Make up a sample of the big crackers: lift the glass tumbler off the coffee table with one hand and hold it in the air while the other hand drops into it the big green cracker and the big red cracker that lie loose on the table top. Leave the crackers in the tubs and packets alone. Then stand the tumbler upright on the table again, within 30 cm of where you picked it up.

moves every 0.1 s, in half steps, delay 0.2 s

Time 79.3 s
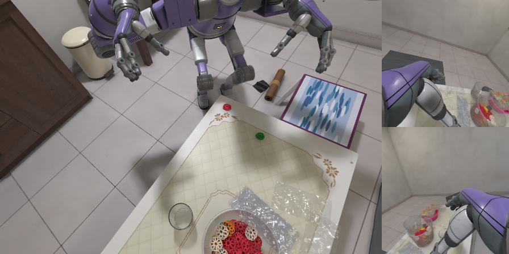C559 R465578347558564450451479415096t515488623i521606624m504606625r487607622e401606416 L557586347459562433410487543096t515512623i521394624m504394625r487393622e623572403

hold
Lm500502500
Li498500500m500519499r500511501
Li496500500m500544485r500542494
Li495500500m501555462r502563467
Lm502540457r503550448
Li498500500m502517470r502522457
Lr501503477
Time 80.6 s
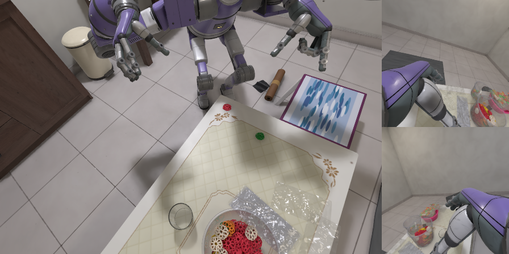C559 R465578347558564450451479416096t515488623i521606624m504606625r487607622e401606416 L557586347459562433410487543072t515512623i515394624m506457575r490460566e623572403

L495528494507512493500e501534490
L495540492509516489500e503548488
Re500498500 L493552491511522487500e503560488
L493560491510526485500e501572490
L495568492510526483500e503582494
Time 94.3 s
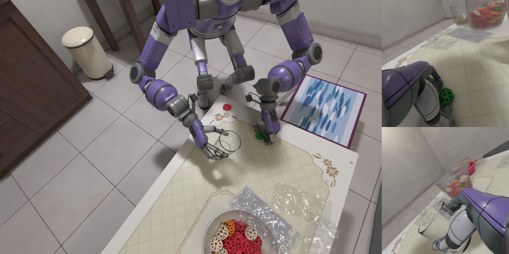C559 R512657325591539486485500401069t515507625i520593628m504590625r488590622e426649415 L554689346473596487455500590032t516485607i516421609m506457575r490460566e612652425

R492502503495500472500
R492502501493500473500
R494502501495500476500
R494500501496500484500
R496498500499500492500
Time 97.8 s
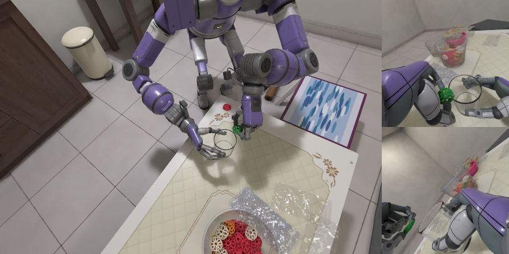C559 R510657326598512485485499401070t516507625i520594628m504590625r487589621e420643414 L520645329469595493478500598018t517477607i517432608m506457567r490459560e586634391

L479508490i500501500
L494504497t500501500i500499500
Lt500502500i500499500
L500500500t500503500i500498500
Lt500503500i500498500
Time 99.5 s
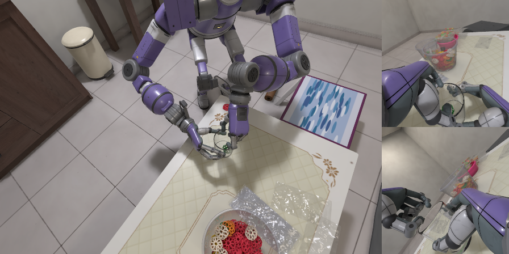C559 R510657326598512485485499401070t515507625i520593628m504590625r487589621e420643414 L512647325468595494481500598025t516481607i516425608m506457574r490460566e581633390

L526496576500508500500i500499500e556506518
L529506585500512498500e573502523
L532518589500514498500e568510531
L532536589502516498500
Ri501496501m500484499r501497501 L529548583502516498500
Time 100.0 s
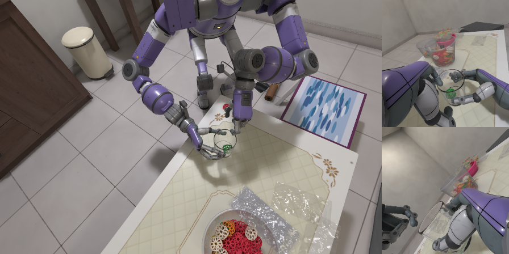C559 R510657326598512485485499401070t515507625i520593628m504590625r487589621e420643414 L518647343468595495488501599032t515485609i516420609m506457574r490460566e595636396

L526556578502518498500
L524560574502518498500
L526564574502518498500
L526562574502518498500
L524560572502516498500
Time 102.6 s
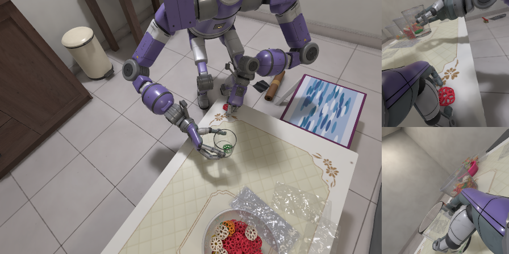C559 R510656326598512485485499401070t515507625i521594628m504590626r488589622e420643414 L522689388471595505517500598031t516485608i516420609m506457574r490460566e612656434

Lt500495500i500505500
Li500505500
Li500505500
Lt499500500i500501500
Lt499498499i500503499m500500497r500500497
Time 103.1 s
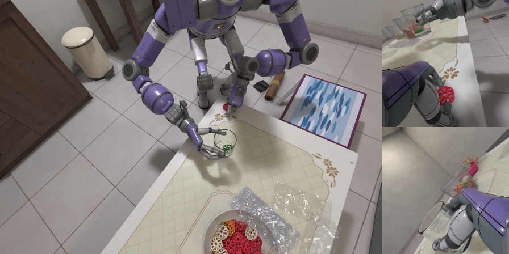C559 R510656326598512485485499401070t515507625i521594628m504590626r488589622e420643414 L522690388471595505517500598023t517480606i517428608m506457574r490460566e612656434

L500494498500498498500e503496490
L500474496t499496499i500504499m500500497r500500497
L499450486500498500500m500500497r500500497
L497432476500494502500t500498500i500503500m500500497
L493424454500490502500r500499498
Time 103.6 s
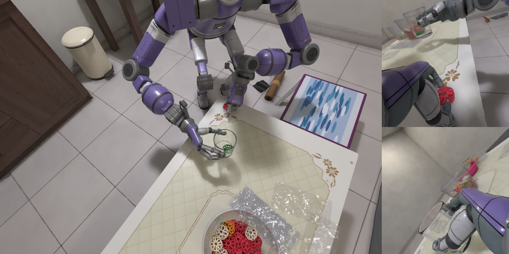C559 R510657326598512485485499401070t515507625i521594628m504590626r488589622e420643414 L522685387471596505516500599021t516479606i517428607m506457570r490460562e611655431

L489426437500488500500e465486431
L486428423500486500500e460480422
L487432419500484502500t500498500i500503499
L487432417498484502500
L487430415498484500500
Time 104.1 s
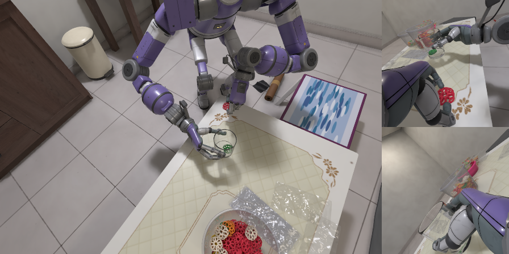C559 R510657326598512485485499401070t515507625i521594628m504590626r488589622e420643414 L520666370470595502505500600021t517479606i517428608m506457568r490459560e602651414

L485432415500484500500
L485434417500484502500e459454436
L485440415498484502500e477432432
L486452409498486502500e489418435
L486472409498486500500e483436452
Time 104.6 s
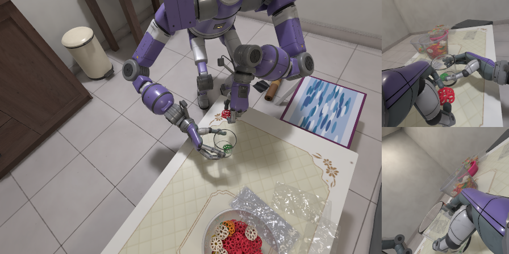C559 R510657326598512485485499401070t515507625i521594628m504590626r488589622e420644414 L516648347469595497490500600021t516479607i517429608m506457568r490459560e591639397

L487492413498488500500e473464471
L488506427498492502500t501497499e470484483
L492514445498494502500t501496499i501504499m500499499e477492490
L494512464t500498499i500502499
Lt499500500i500501500m500501500
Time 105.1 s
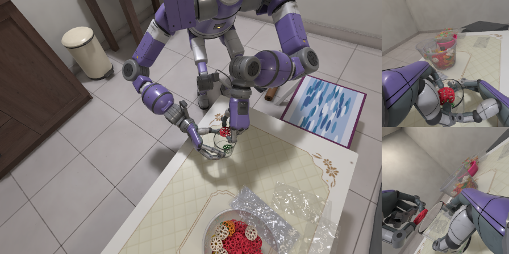C559 R510657326598512485485499401070t515507625i521594628m504590626r488589622e420643414 L513646327468595494481500598021t517478607i517429608m506456568r490459560e585629388

L500504498500500500500t499501500i500499500m500501501
Lt500503500i500498500
Lt500503500i500497500
Lt499504501i499496500m500500501r500500501
Lt499502500m500500503r500501503
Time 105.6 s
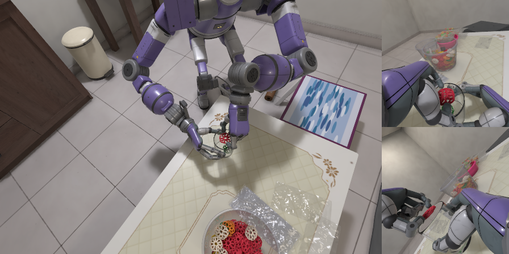C559 R510657326598512485485499401070t515507625i521594628m504590626r488589622e420643414 L512647325468595494481500598024t517481606i517426608m506457568r490459560e584629388

Lt500501500m500500504r500501504
Li500499499m500500504r500500504
hold
Lm500499502
Lr500500501
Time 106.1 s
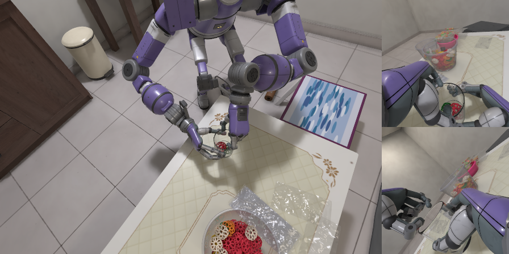C559 R510657326598512485485499401070t515507625i521594628m503590626r488589622e420643414 L512647325468595494481500598028t516483607i516423607m506457574r490459565e584629388

hold
R497506494 L508492501t499503502i499498502
R490518483 L524480501
R481534472 L547470503
R474550466 L569464507
R479558472 L583466509
R488556483 L592474510e571492523
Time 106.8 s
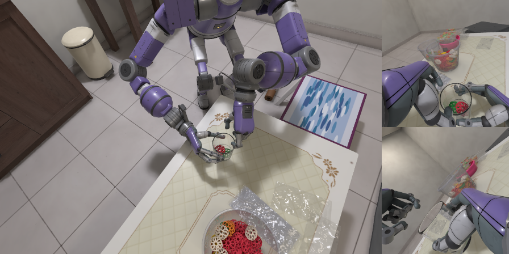C559 R508662322598512485485499401070t515507625i521594628m503590626r488589622e419636406 L519642325468595494481500598032t515486609i515421609m506456574r490460566e591628389

R495546492500500500500 L583482509e567492525
R498530498 L561488508
R500518500 L535494504
R500508500 L514498503
hold
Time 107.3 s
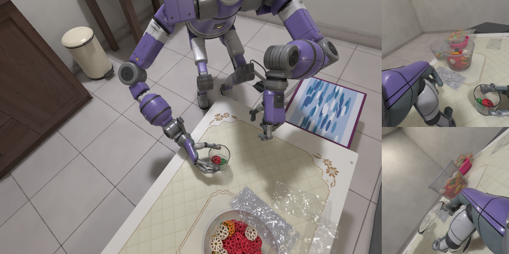C559 R505674319598512485485499401070t515507625i521594628m503590626r488589622e422637402 L539637328468594494481500598032t515486609i515421609m506456574r490460566e605627395

hold
Ri499496501m502484498r499497500
R500500500t500514499i500498500m501492499r500499500
Rt500499500i501500500m499500500r501500500
Ri501501500m499501500r501501500
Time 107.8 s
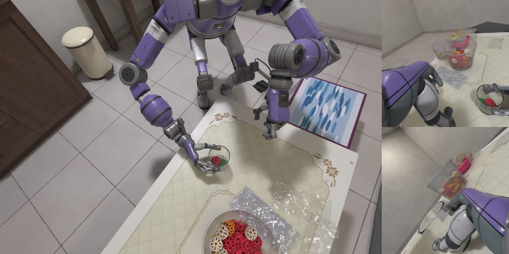C559 R505674318598512485485499401070t515507625i520594628m504590626r487589622e422637402 L540637328468595494481500598032t515486609i515421609m506456574r490460566e605626395

Rt500499500i500502500m500501500r500502500
Rt500499500m500502500r500503500
Rt501498500m500503500r500503500
Rt501489500i500505499m500508500r500508500
Ri500508498
Rt500494499i500509497m501504499r500505499
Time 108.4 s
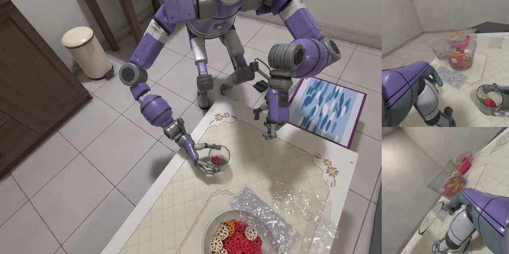C559 R505674318598512485485499401077t515502625i520595627m503594626r488593622e422637402 L539637328468595494481500598032t515486609i515421609m506456574r490460566e605626395

Rr500502499
Ri501504499
hold
R490498501t500494499i500505499m500507500r500506500
R470496505i500503499
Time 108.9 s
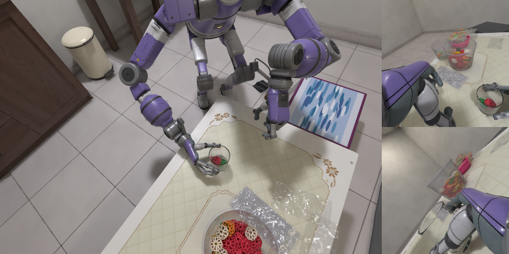C559 R505674318598512485485499401091t515494624i521602625m504599625r488600621e422637402 L539637328468595494481500598032t515486609i515421609m506456574r490460566e605626395

R449492509r500505500
R429488512r500502500
R413480513
R411474513
R419472513
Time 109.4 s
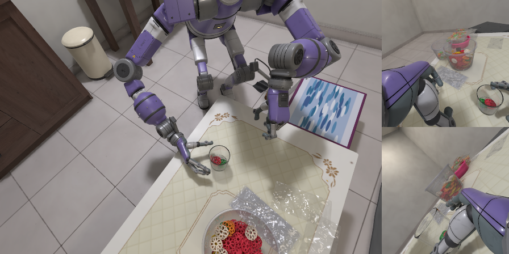C559 R493672320598512485485499401096t515488623i521606624m504606625r488607622e414629405 L540637328468595494481500598032t515486609i515421609m506456574r490460566e605626395

R441478510
R464486506
hold
R496500500
hold
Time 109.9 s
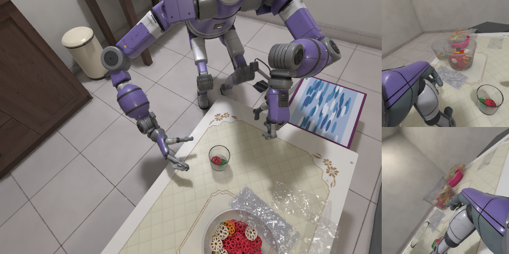C559 R477667323598512485485499401096t515488623i521606624m504606625r488607622e409621408 L540637328468595494481500598032t515486609i515421609m506456574r490460566e605627395

hold
hold
hold
hold
hold
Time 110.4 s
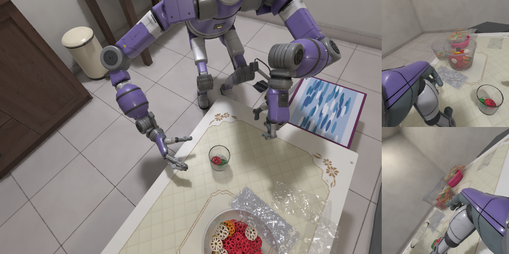C559 R477667323598512485485499401096t515488623i521606624m504606625r488607622e409621408 L539637328468595494481500598032t515486609i515421609m506456574r490460566e605626395

hold
hold
hold
hold
hold
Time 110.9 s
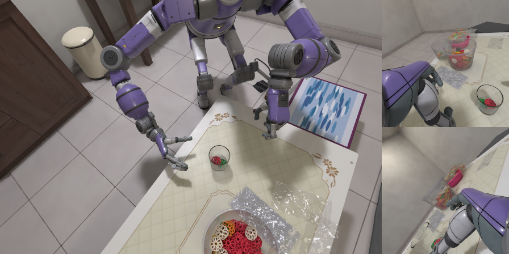C559 R477667323598512485485499401096t515488623i521606624m504606625r488607622e409621408 L539637328468595494481500598032t515486609i515421609m506456574r490460566e605626395

done
